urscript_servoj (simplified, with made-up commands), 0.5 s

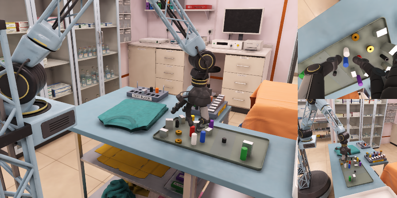R joints 53 34 4 108 1 38 -106, 485 -472 99, 4 4 -100, 55 83 5, 30, tips 0 -27 176, 30 124 157, 0 25 178, -30 123 159. Torso joints 505. Base. Camera -392 -756 537, 81 47 -34, 50 -86 0
servoj([0.9189, 0.6021, 0.0773, 1.8769, 0.0108, 0.6686, -1.8506])
rq_move(206)
set_thumb([0.000, -0.027, 0.176])
set_index([0.030, 0.124, 0.157])
set_middle([0.000, 0.025, 0.178])
set_ring([-0.030, 0.123, 0.159])
set_torso([0.505])
set_base([0.000, 0.000, 0.0000])

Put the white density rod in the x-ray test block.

servoj([0.9130, 0.6148, 0.0702, 1.8765, 0.0058, 0.6569, -1.8427])
set_ring([-0.030, 0.125, 0.157])
set_base([0.000, 0.000, 0.0002])
